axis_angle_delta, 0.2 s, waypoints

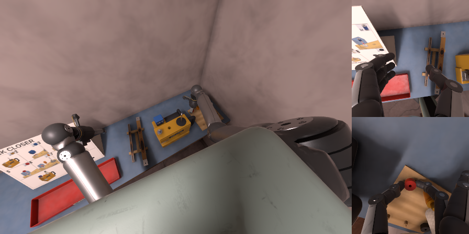R 575 -391 28, 0 0 -100, 68 -73 1, 21, tips 0 -21 144, 23 102 130, 0 18 146, -23 99 132. L 524 263 253, 40 -4 -92, -9 -100 0, 68, tips 0 44 145, 23 -42 147, 0 -42 147, -23 -42 147. Base. Camera 117 -29 842, 48 -22 -85, -41 -91 0

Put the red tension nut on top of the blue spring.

right position: 0.0 0.0 0.0; gripper: 0.5; thumb: 0.0 0.9 -0.4; index: 0.0 -0.8 0.6; middle: 0.0 -1.4 -0.6; ring: 0.0 -0.6 0.5
left position: 0.0 0.0 0.0; gripper: 6.9; thumb: 0.0 0.1 0.0; index: 0.0 0.0 0.0; middle: 0.0 0.0 0.0; ring: 0.0 0.0 0.0
base: 0.0 0.0 0.0
